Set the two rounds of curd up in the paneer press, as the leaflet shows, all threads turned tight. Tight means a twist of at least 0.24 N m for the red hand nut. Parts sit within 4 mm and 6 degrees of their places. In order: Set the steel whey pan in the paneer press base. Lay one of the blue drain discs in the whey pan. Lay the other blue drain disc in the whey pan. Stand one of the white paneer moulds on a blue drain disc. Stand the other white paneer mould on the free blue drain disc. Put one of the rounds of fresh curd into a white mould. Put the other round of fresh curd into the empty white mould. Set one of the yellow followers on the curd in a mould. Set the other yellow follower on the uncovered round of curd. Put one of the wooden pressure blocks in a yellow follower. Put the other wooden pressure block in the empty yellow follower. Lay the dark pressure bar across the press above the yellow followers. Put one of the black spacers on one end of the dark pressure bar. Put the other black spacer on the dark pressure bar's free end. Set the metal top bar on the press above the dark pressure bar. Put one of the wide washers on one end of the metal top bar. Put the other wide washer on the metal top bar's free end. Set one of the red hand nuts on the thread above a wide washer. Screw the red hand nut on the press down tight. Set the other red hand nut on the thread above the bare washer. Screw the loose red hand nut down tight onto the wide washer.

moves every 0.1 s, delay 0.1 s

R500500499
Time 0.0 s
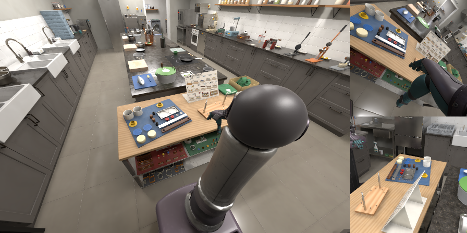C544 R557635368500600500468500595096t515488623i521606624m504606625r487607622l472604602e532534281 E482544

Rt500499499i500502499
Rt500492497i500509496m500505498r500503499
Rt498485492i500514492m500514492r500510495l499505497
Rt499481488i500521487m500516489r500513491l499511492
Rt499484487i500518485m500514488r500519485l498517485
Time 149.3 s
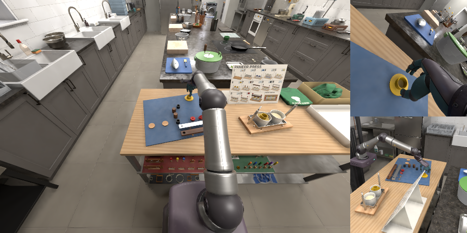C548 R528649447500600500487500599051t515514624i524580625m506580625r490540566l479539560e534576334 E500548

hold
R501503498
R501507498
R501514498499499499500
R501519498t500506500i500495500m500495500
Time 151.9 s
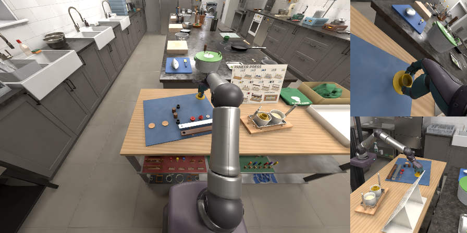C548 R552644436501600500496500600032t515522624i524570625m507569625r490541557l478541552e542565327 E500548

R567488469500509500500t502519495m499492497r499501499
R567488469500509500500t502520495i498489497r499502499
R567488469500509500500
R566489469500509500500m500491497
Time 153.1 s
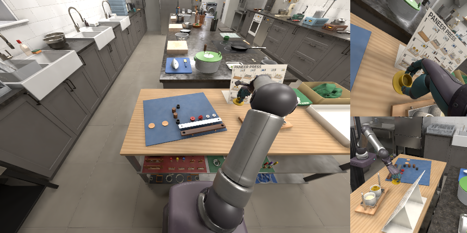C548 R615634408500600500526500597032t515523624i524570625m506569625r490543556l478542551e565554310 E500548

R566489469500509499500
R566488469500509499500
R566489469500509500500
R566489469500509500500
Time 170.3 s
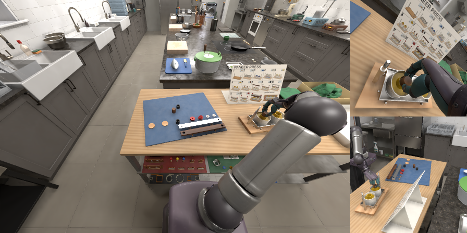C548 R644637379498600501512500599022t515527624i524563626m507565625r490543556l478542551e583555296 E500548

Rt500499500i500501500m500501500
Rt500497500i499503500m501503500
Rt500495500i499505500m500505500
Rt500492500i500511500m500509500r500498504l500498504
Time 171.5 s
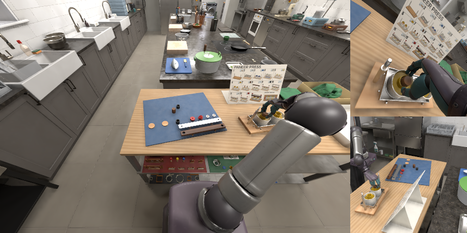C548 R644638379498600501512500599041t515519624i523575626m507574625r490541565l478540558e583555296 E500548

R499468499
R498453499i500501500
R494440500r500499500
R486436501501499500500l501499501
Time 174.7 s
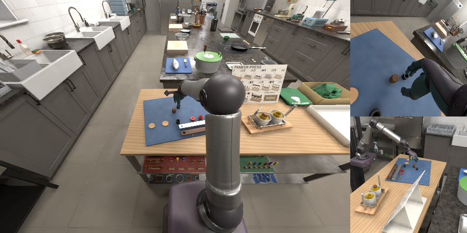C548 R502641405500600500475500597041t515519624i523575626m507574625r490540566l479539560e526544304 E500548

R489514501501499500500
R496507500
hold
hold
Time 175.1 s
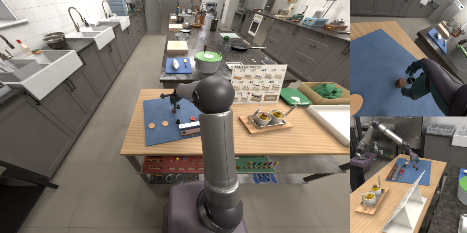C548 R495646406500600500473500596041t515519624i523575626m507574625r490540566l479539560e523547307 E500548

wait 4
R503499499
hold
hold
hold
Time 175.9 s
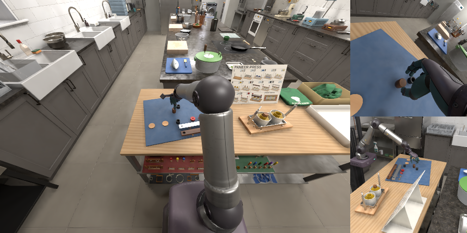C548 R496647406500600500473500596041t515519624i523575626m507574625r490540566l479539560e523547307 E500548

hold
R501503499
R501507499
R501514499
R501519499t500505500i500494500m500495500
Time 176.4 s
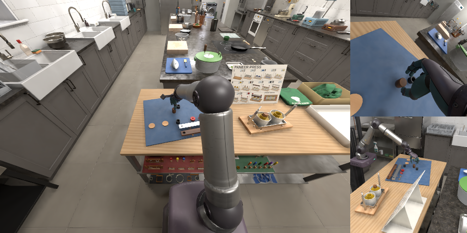C548 R496647406500600501473500596041t515519624i523575626m507574625r490540566l479539560e523548308 E500548

R502519499
R502516499t500505500i500494500m500495500
R502509499500500501500t500504500i500494500m500495500
Rt500504500i500494500m500495500
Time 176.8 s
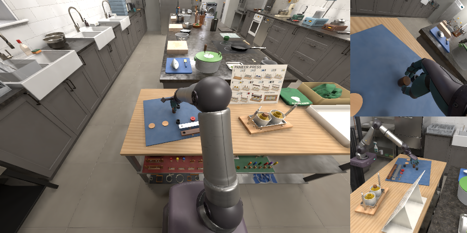C548 R496653406500600500473500596031t515524624i523569626m506569625r490540566l479539560e523550310 E500548

Rt500504500i500494500m500495500
Rt500499500i500499499m500498500
Rt501509498i499495498m500497499l500500499
Rt501517495i499492497m499494497r500500497l500500497
Rt502524493i499489497m499491496l501500497
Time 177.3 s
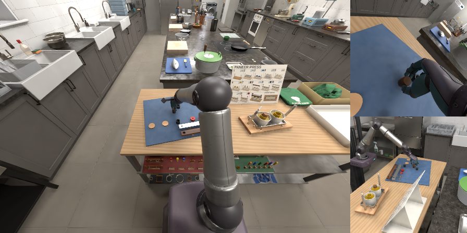C548 R496654406500600500473500596025t515525625i524565625m506565625r490540566l479539559e523550311 E500548

Rt502522493r500500497
R500498499i498488497r500500497l501501497
R501493499
R504485499500501500500r500500497l500500498
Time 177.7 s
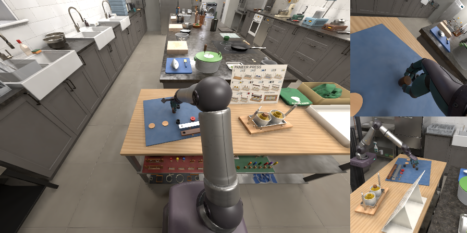C548 R496655406500600500473500596022t515527624i524565626m506564625r490540562l479539556e523550311 E500548

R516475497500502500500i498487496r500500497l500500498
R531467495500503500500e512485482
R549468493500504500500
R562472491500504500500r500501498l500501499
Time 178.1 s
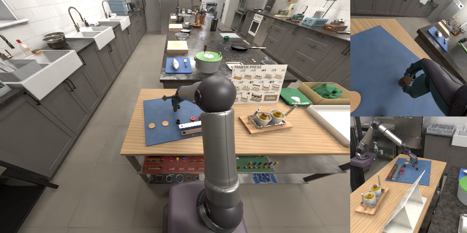C548 R499649405500600500475500597022t515527624i524565626m506564625r490540559l479540553e525547307 E500548

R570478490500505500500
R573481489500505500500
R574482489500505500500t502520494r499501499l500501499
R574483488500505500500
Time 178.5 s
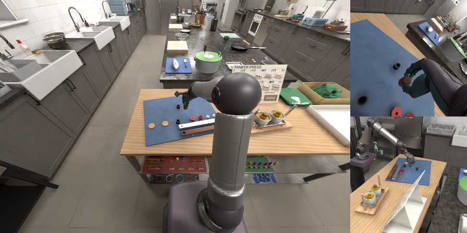C548 R520641403500600500480500598022t515528624i524565626m506564625r490540557l479541552e535542301 E500548

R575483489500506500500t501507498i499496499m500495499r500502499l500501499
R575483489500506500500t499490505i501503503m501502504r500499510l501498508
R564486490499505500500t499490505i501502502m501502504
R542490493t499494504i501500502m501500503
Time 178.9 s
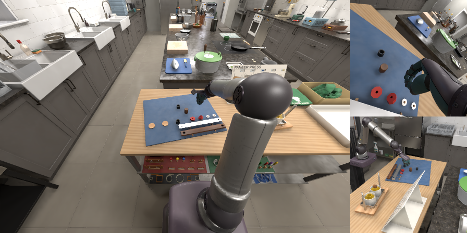C548 R543636400500600500486500599000t516543621i522555624m506555623r490541559l479541553e544540296 E500548

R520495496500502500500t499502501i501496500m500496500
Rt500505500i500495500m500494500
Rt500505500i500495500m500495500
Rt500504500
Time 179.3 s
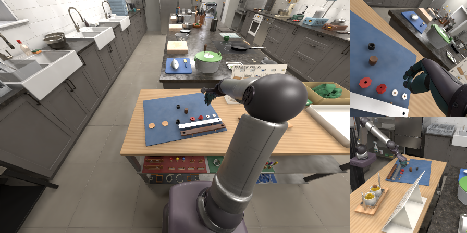C548 R553633399500600500489500599000t515539624i524553625m506553625r490540566l479539559e548540294 E500548

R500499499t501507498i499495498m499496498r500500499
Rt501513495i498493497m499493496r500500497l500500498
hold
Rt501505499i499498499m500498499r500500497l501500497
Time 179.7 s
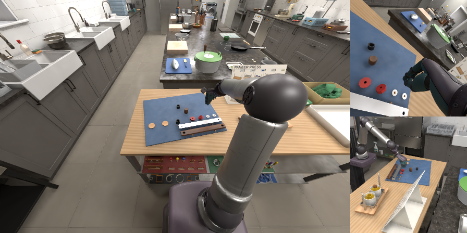C548 R553633398500600500489500599000t515542624i524550625m506550625r490540565l479539559e548540294 E500548

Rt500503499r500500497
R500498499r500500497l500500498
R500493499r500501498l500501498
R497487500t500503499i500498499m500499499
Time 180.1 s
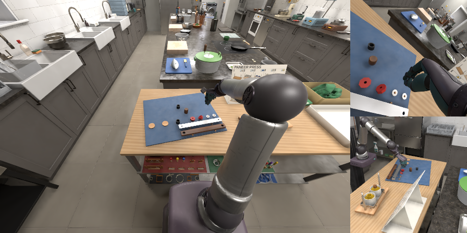C548 R553633398500600500489500599000t515542624i523551625m506550625r490540562l479539556e548540294 E500548

R487484502t500496500i501505501m500506500r500501501l500500501
R474487504500499500500t500485501i502516501m500517501r500500502l500499504
R458499507t500478500i501524501m500522500
R447512509500498500500t500482500i500518499m500517500r500500502l500499503
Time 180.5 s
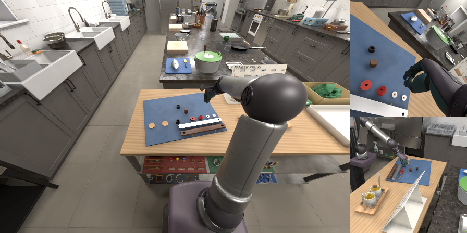C548 R551630399500600500489500599000t515540624i524553626m506554625r490541561l479540555e545539293 E500548

R439523511i499509499m500509500r500500502l500500502
R438530511500498500500t500496500r500500502
R443534509i499501500r500500502
R451535508
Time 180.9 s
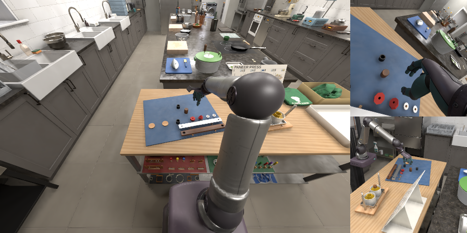C548 R532635403500600500487500599040t515520624i524574625m506574625r490541564l478539559e539541298 E500548

R466531505r500500501
R480524502
R491514500
R497507499
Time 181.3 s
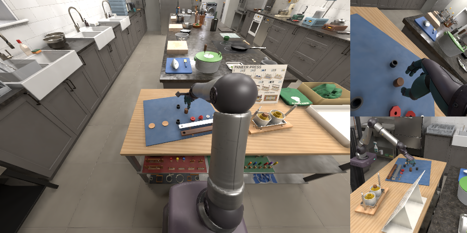C548 R520645405500600500486500599041t515519624i524575625m506575625r490540566l478539560e532544304 E500548

hold
hold
hold
hold
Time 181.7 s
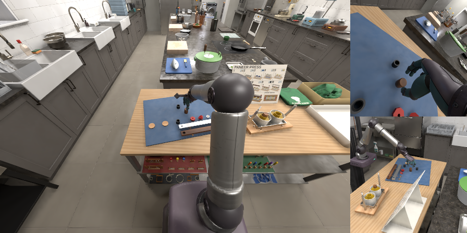C548 R519647405500600500486500599041t515519624i524575625m506575625r490540566l478539560e532545305 E500548

R501503499
R501507499
R501513499
R502518499t500505500i500495500m500495500
R502518500
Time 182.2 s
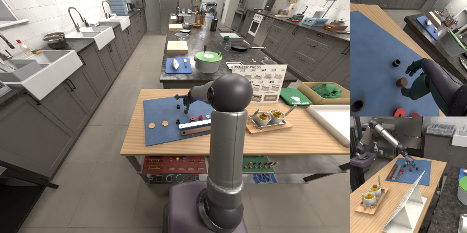C548 R519650405500600500486500599041t515519624i524574625m506575625r490540566l478539560e532546306 E500548

R501515500t500505500i500495500m500495500
R501509499t500504500i500495500m500495500
R501504499t500504500i500495500m500495500
Rt500504500i500495500m500495500
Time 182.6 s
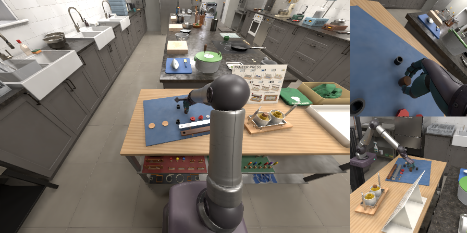C548 R519655405500600500486500599027t515525624i524567625m506567626r490540566l478539560e532548309 E500548

Rt500500499i500499500m500499500
Rt501508498i500497499m500496498r500500499l501500499
Rt501517496i499493498m500493497r500500497l501500497
Rt502522494i499490497m500490496
Rr500500497l501500497
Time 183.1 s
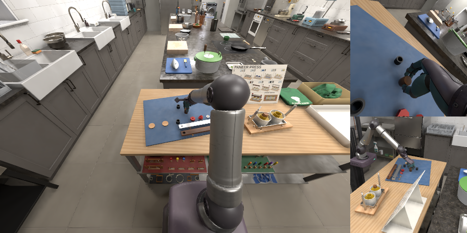C548 R519655405500600500486500599023t515527624i524565625m506565625r490540564l479539558e532548309 E500548

R501498499t502521494i498489497m499489496r500500497
R501493499l500500498
R504485499r500500497l500500498
R515474497500501500500
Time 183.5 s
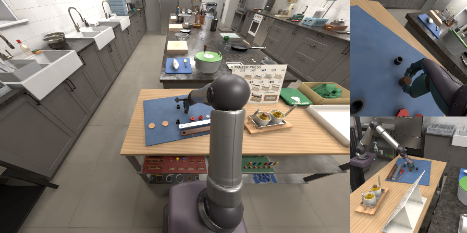C548 R519654405500600500486500599022t515527624i524565625m506565625r490540560l479539555e532547309 E500548

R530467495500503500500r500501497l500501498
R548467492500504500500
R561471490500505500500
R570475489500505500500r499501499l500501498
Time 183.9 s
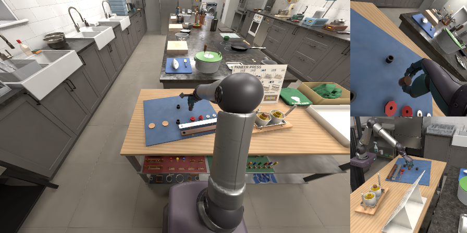C548 R529645404500600500489500599022t515527624i524565625m506565625r490541557l479540553e536544304 E500548

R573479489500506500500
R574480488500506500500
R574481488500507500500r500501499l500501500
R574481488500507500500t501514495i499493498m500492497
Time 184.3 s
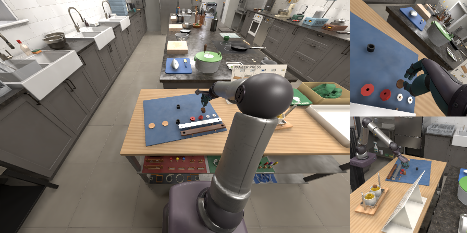C548 R551638401500600500496500600000t517542621i522556623m506557622r490542557l478541551e545541298 E500548

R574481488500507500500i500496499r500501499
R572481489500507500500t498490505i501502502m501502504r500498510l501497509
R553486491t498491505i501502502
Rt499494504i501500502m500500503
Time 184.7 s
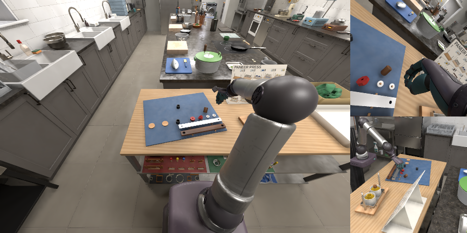C548 R572633398500600500502500600000t516544620i523556624m506554622r490542558l478541553e553541294 E500548

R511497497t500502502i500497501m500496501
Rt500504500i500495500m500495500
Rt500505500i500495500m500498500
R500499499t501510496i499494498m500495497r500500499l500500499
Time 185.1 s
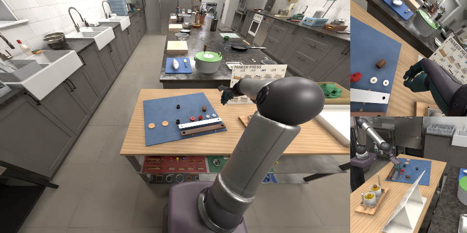C548 R579631397500600500505500600000t515540625i524553626m506552626r490540566l479539560e555541294 E500548

Rt502517493i498492496m499492495r500500497l501500497
Rt502517493i498492497m499491496
Rt501507498i499497499m500496499r500500497l501501497
Rt500502500i500499500m500499500r500500497l501500497
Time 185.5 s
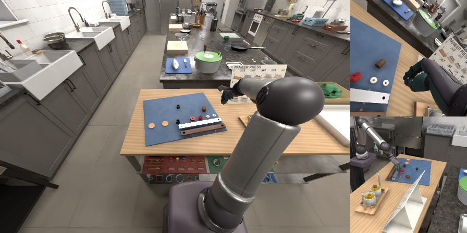C548 R579631397500600500505500600000t515544623i524551625m506550625r490540563l479539557e555541294 E500548

Rr500500497l500500498
Rt500502499i500501500m500498499
Rt499490502i501513503m499493493
Rt499470503i499531503m498486475r500500502
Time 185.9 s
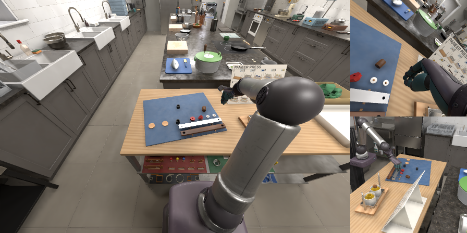C548 R579631397500600500505500600000t515542624i524553626m506551625r490540560l479539555e555541294 E500548

Rt498461502i493544500m499490460r500501503l501500502
Rt500459497i494534497m501500463r500500504l500500503
Rt501472495i495522495r500501503l500500503
Ri496510496r500500502l500500503
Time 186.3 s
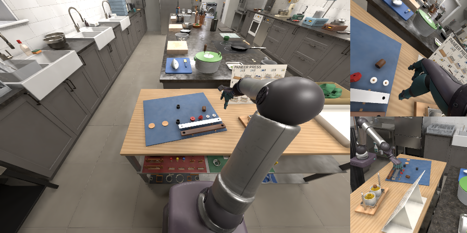C548 R579631397500600500505500600049t514503627i519595627m505539584r490541563l479539557e555541294 E500548

Rm500502496r500500502
hold
R500497499t500499500
R500491499
